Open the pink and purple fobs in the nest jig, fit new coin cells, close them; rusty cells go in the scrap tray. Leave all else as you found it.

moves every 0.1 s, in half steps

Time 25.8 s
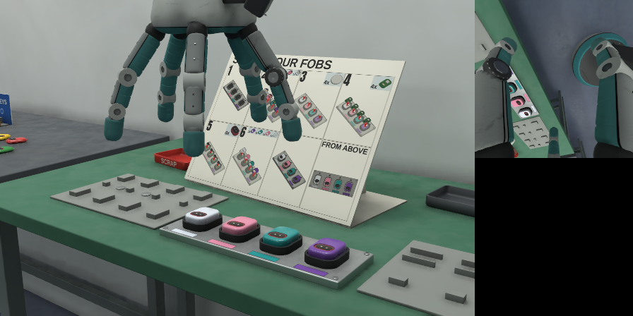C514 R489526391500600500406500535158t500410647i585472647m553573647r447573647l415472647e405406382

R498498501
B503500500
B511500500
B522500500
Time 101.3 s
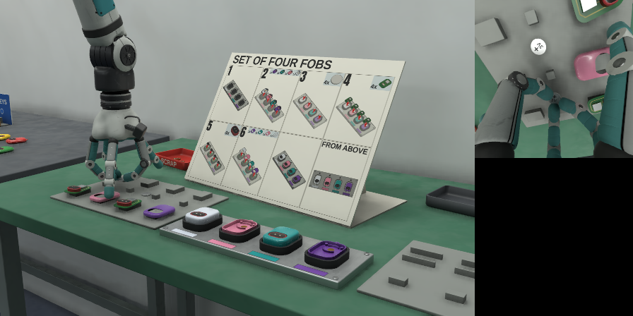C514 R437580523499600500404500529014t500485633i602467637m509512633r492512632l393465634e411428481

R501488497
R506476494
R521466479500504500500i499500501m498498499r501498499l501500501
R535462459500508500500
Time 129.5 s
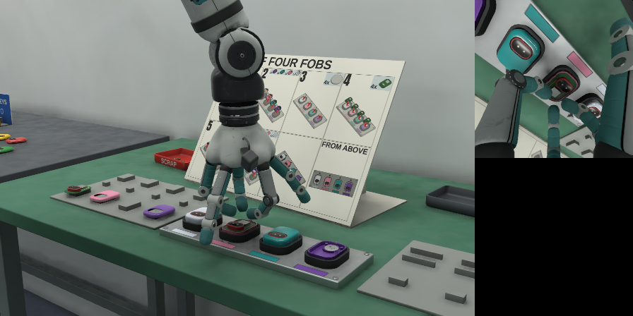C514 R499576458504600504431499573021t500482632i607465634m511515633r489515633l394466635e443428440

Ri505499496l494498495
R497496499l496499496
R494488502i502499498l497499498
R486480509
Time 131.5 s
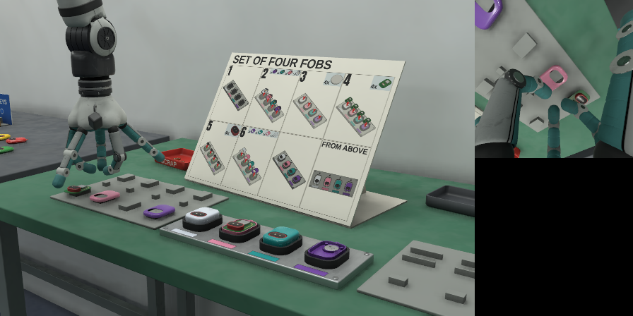C514 R429572509501600500425500566021t500481632i613463629m511515633r489515633l387463629e407417473

R435518546
R455528531501498502500
R478530515
R493524504
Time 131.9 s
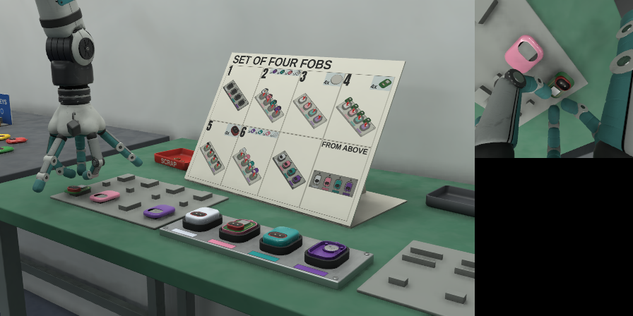C514 R418577517500600500424500565021t500481632i613463629m511515633r489515633l387463629e402421480

R499512498
hold
hold
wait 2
R502498499
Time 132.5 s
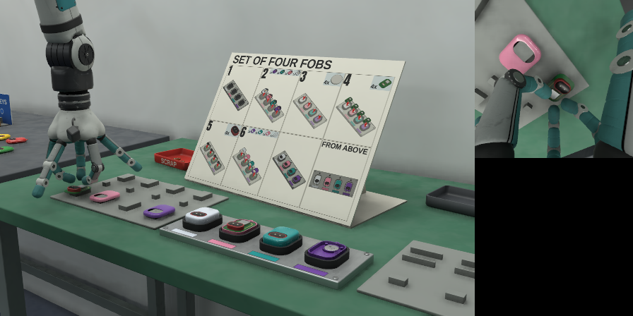C514 R418579517500600500424500565021t500481632i613463629m511515633r489515633l387463629e402422481

R504498499
hold
hold
hold
R501506497
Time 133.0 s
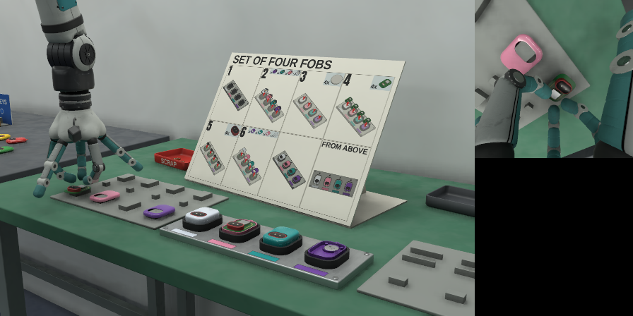C514 R419579517500600500424500565021t500481632i613463629m511515633r489515633l387463629e402422481

R499514498500498500500
R499514498
R499510498
hold
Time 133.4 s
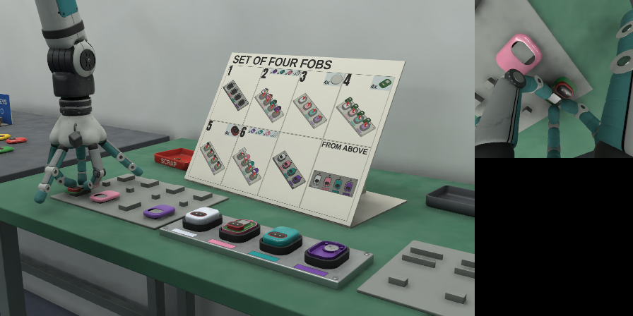C514 R419582517500600500424500564021t500481632i613463629m511515633r489515633l387463629e403425483

R501500497
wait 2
Rm500499500r501499500
Rt500504500m497496500r503496500
hold
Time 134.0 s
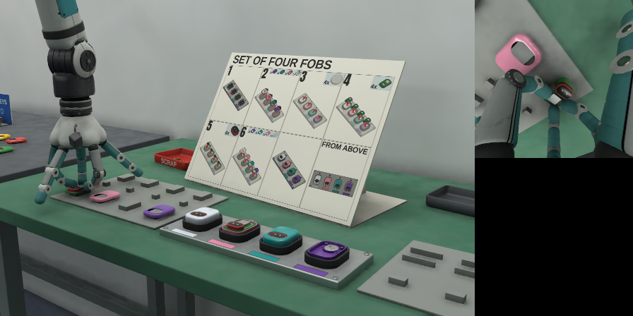C514 R419582517500600500424500564018t500482632i613463629m510514632r490514633l387463629e403425483

R499494498t500504500m497496500r503496500
R499488498t500504500m500501500r500501500
R501482497t500501499i499500501m499499499r501499499
R501476497t500503497i495502505m498497496r502497497l503501503
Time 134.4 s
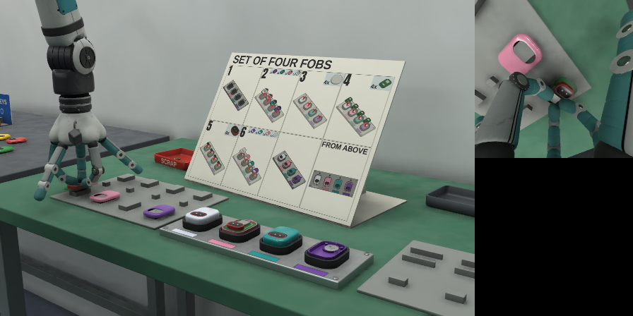C514 R419580517500600500424500564014t500486633i613463629m509513633r491512633l387463629e403423482

R501480497t500502497i494502505l506502506
Rt500503498i494502505m497496497l507502506
Ri494502505l507502506
Ri494502505l506502504
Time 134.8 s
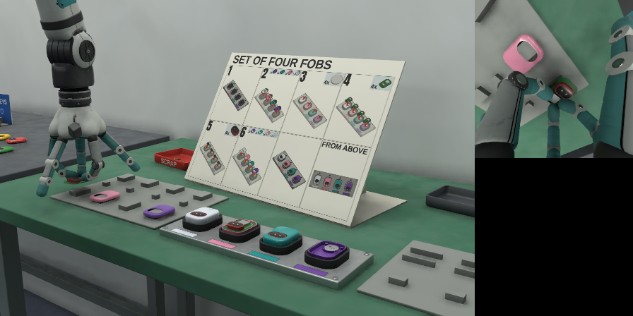C514 R419578517500600500424500564014t500485633i606466635m509512633r491511632l394465635e402421480

Ri494502505l505502503
R501494497
R503484495i499500500r503498498l506502504
R513474488i501500499l507502504
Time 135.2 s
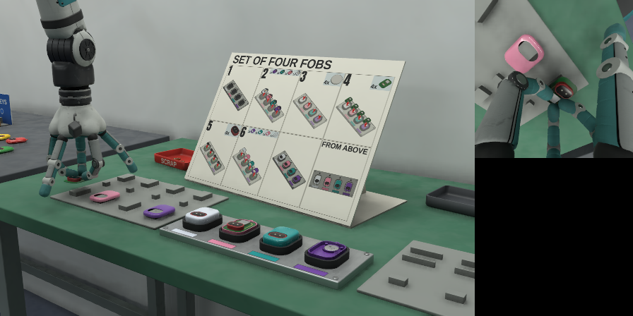C514 R419577517500600500424500564013t500485633i601467639m509512633r491511632l399467639e402420479

R537472471
R561476453499502498500
R578484442
R586494435499502498500
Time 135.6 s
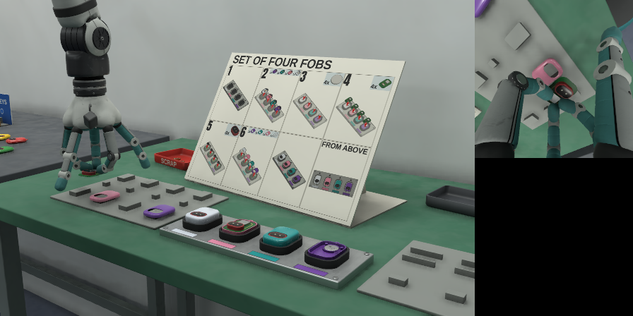C514 R431572508501600500424500565013t500485633i598468641m509512633r492511632l406469642e407416472

R590498432499504498500
R590498432499504496500
R590498432
R590498432499502496500
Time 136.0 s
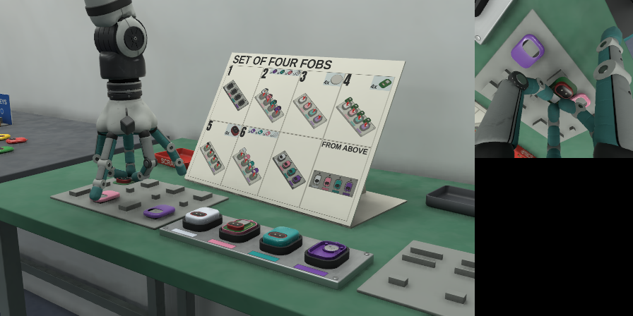C514 R450572494502600500425501567013t500485633i598468641m509512633r492511632l406469642e418417463

R588498432
R588498432499502496500
R588500432499504496500
R590500432
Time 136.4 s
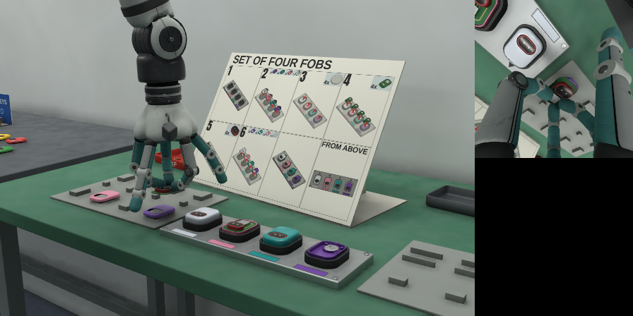C514 R467571481503600500426502568013t500485633i598468641m509512633r492511632l406469642e428419454

R590498432501502496500
R588498432501502496500
R586498433499504496500
R588498434
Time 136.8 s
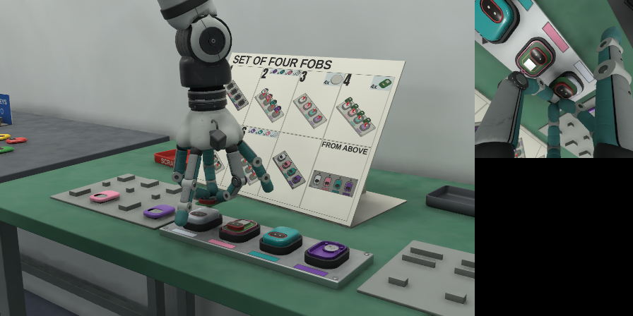C514 R487572467505600500428503569013t500485633i598468641m509512633r492511632l406469642e436422445

R588498432499502496500
R588498432499502496500t500504497m498496498r502498499l501500501
R586498433499504496500
R586498433
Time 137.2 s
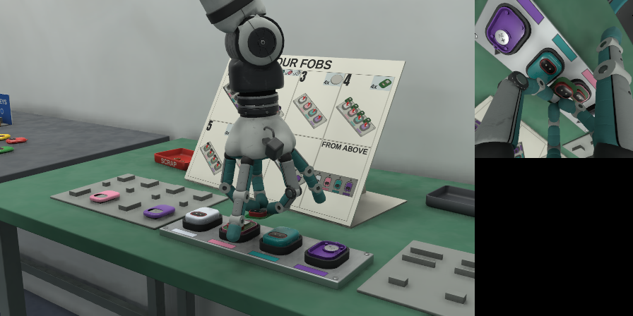C514 R509572450507600500430505571013t500485633i598468641m509512633r492512633l406469643e444428436

R584498434501502496500
R579502439501502496500
R564508450499502496500
R545516465
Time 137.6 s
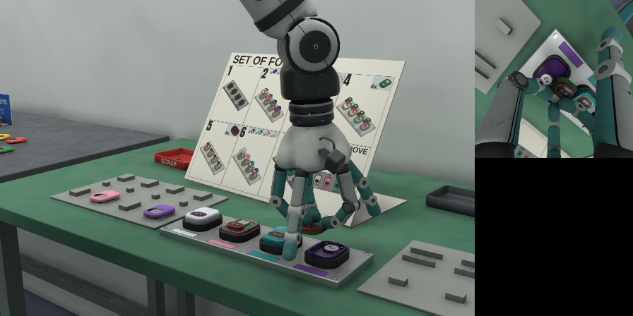C514 R526573437508600500431506572013t500485633i598468641m509512633r492512633l407469643e451437429

R524520482
R506518494
R497508499
hold
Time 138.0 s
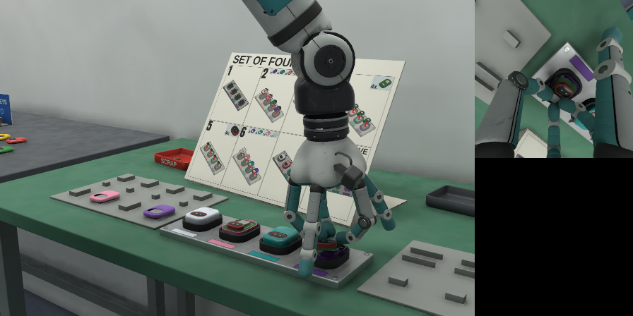C514 R530577435509600499431507572013t500485632i598468641m509512633r492512633l407469643e453441428

R498498501
hold
R498500501502502499500
R498504501504506501500
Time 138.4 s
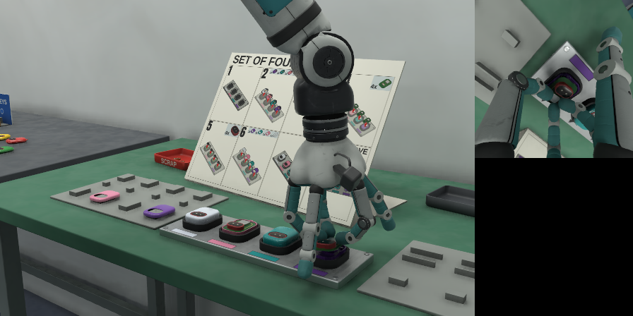C514 R530577435509600500432506573013t500485632i598468641m509512633r492512633l407469643e453441428

R497506499506508500500
R499506498504506501500
R497504499
R494500502
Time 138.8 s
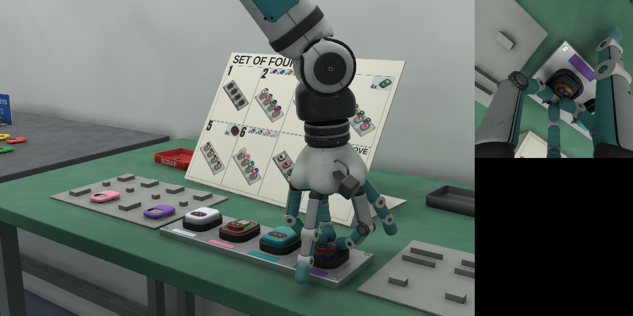C514 R530578435508600502434504575013t500485633i598468641m509512633r492512633l407469643e454443427

R494500502501500502500
R498502501507500508500
R499502498511500513500
hold
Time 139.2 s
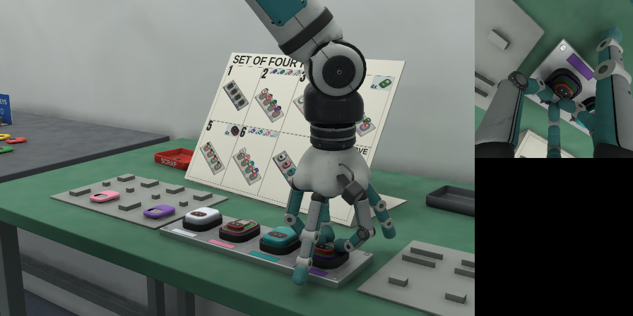C514 R529579435502600507434496575013t500485633i598468641m509512633r492512633l407469643e455445426

R498500501503500503500
hold
hold
Rt500503498i503499498m498498498r501498499
Rt500501500i501500500m499499500r500499500
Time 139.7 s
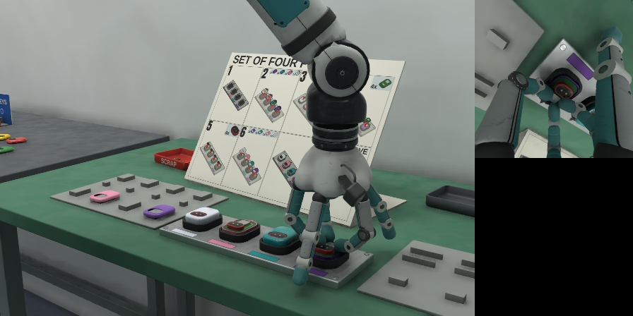C514 R529579436501600508434495575013t500485633i598468641m509512633r492512633l407469643e455445426

Rt500499500m500501500r500501500
Rm501501500r499501500
Rt500498500i499500500
Rt500498500i499500501m502502500r499502500
Rt500496500i499500501m503503500r498503500l499500499
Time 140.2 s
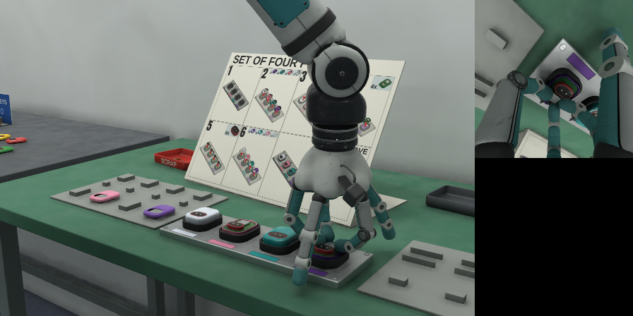C514 R529579436501600508434495575015t500484632i598468641m510512633r491513633l407469643e455445426

Rt500496501i499500501m503504501
Rt500496501i501500499
Rm502503501
R497498499
